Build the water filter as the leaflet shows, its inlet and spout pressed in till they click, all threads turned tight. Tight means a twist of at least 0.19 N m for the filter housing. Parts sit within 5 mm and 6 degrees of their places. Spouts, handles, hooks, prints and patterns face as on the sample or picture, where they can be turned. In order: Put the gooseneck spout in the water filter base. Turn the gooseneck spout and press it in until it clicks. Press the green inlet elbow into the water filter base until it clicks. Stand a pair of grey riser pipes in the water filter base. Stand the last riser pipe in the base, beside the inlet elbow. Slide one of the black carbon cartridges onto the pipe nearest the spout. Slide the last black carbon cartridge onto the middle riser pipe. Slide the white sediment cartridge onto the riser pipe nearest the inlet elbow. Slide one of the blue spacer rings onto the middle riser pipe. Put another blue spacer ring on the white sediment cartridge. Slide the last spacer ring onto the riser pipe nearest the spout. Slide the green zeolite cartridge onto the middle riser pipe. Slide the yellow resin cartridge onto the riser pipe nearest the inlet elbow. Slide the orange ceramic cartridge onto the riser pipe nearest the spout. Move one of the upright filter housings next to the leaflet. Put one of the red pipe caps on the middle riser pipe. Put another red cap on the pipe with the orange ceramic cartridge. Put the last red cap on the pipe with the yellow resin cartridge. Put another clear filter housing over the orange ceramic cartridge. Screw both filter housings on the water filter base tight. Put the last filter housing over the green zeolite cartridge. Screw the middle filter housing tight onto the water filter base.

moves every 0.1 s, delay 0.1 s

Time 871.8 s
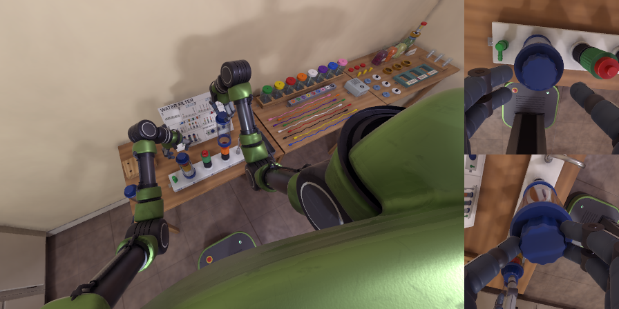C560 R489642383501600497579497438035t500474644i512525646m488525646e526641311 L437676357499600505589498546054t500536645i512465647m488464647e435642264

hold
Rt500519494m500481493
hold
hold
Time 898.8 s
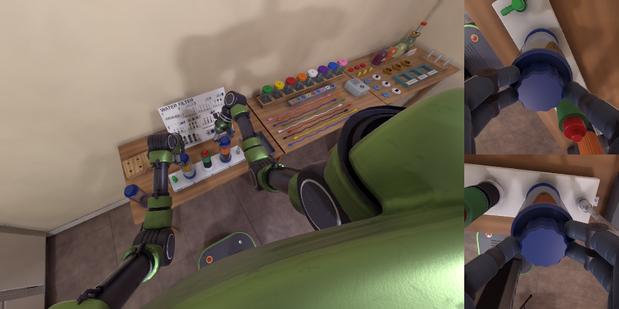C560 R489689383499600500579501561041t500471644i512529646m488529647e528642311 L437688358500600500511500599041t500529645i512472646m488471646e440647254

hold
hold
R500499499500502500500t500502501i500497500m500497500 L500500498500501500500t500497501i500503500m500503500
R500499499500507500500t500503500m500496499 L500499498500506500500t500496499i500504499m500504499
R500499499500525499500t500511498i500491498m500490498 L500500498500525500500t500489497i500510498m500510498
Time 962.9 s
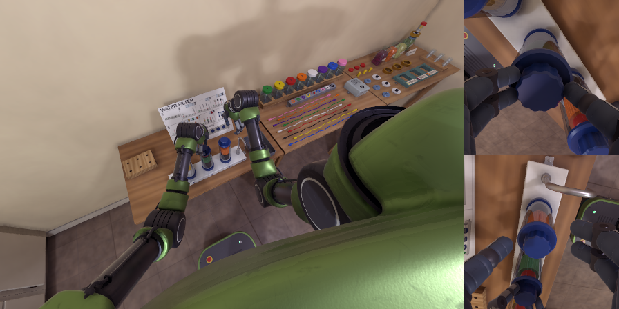C559 R501671389500600500568501427054t500464646i512535646m488535647e533648298 L463689371500600501528499596040t500529644i512472646m488471646e448640267

hold
Lt500498501i500502500m500503500
L500499498500502500500t500494499i500505499m500506499
L500499498500507500500t500485496i500511498m500512497
L500500498500524500500t500479492i500516495m500517495
L500500498500544500500t500482494i500514496m500514496
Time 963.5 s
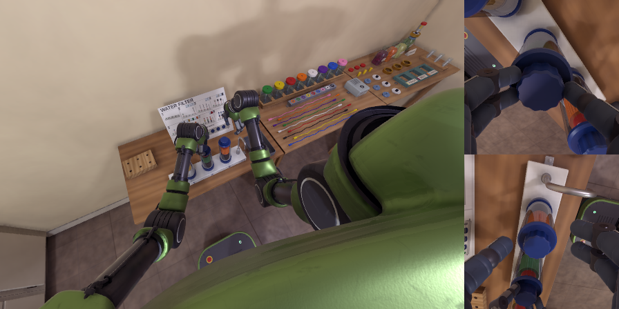C559 R501671389500600500568501427054t500464646i512535646m488535647e533648298 L463689370500600501531500595036t500527645i512474646m488473646e448640267

L500500498500560500500m500514496
L500499497500568499500t500484495i500513497m500513497
L500499497500571499500i500512497
L500499497500572499500m500512497
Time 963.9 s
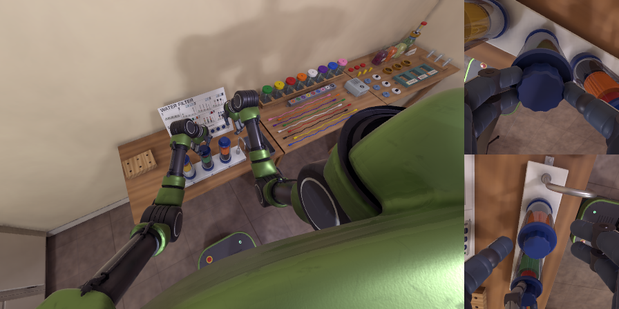C560 R501671389500600500568501427054t500464646i512535646m488535647e533648298 L463690370499600500580501560035t500527644i512475646m488474646e445636274

L500499497500572499500t500485496i500511498
L500499497499572499500t500486496m500511497
L500499496499571499500i500510498
L499499496499567499500t500487497m500510498
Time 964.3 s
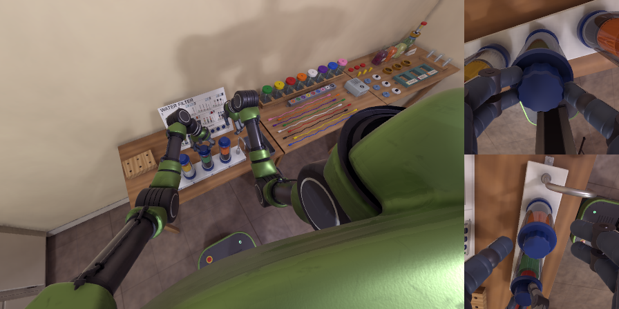C559 R501671389500600501568501427054t500464646i512535646m488535647e533648298 L463690370499600501599501487036t500527644i512475646m488474646e444624287

L499499496499550499500
L499499496499530499500t500488497i500509498
Lm500509498
Lt500488497
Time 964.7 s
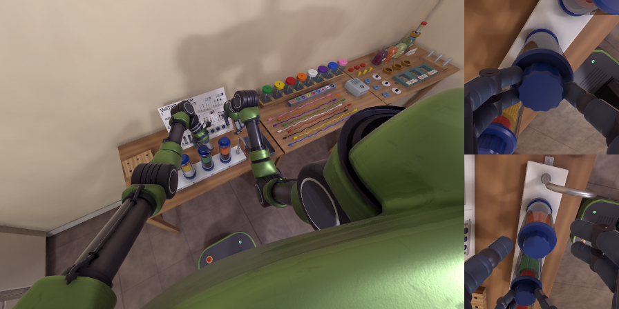C560 R501671389500600500568501427054t500464646i512535646m488535647e533648298 L463690370500600500580500440036t500527645i512475646m488474646e445612296

Li500508498
Lt500489497
Lt500491498i500507498m500507498
L499499497499498500500t500497499i500503499m500503499
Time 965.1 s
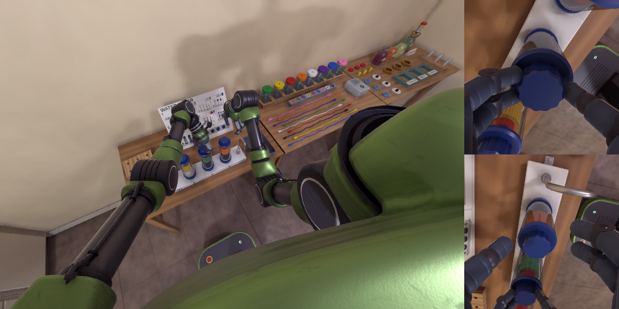C560 R501671389500600500568501427054t500464646i512535646m488535647e533648298 L463690370500600500578500438036t500527645i512474646m488474646e445612296

L499498497500494500500t500501500i500499500m500499500
L499499497500476500500t500502500i500498500m500498500
L499499497500456500500t500502500
L500499498500439500500t500501500
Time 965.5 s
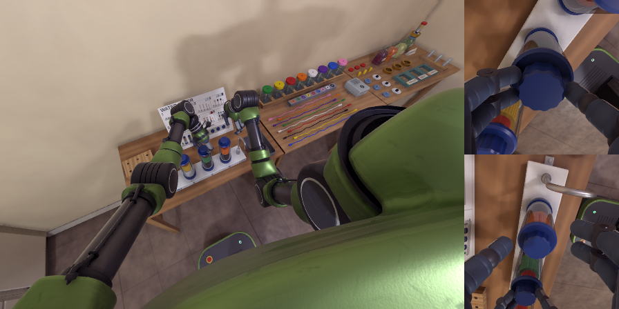C560 R501671389500600500568501427054t500464646i512535646m488535647e533648297 L463690370500600500589500454040t500530645i512473646m488472646e445618292

L500498498500430499500
L500498499501427499500
L500498498501426499500
L500498499501427499500
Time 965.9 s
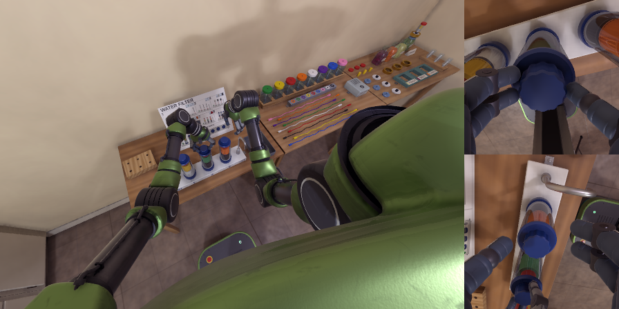C559 R501671389500600500568501427054t500464646i512535646m488535647e533648298 L463690370499600500596501529042t500531645i512472646m488472646e444632279

L501498499501429499500t500499500
L501498499502447499500
L501498499502468499500
L500499499
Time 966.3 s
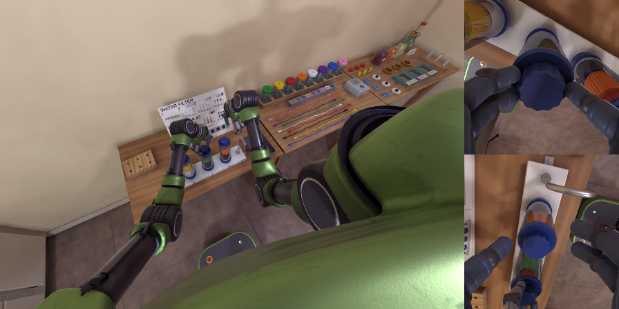C559 R501671389500600500568501427054t500464646i512535646m488535647e533648298 L463690370500600500560500580041t500530645i512472646m488472646e446639270

Li500499500m500499500
hold
Li500498500
Lt500498500i500502500m500503500
L500499498500502500500t500496500i500504500m500504500
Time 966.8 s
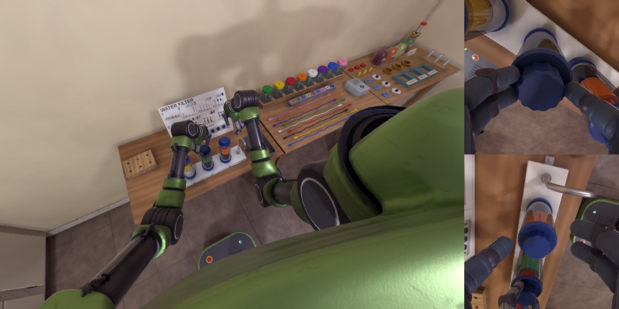C560 R501671389500600500568501427054t500464646i512535646m488535647e533648298 L463690370500600501557499582041t500530645i512471646m488471646e446639269

L500499498500505500500m500504500
L500499498500523500500t500499500i500501500m500501500
L500500498499544500500t500490497i500507498m500508498
L500500498500561500500t500482494i500513496m500514496
